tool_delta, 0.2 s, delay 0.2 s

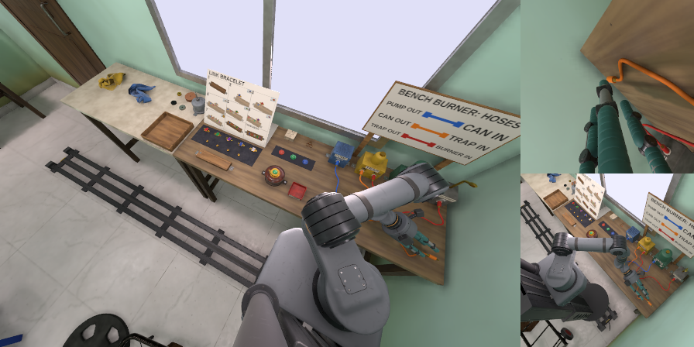R 678 818 93, 80 42 -43, -38 91 20, 44. Base. Head 28 62. Camera 874, 0 88 47, 100 0 0

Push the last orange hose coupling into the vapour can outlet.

R500499520500500500487 B500500500 E501500
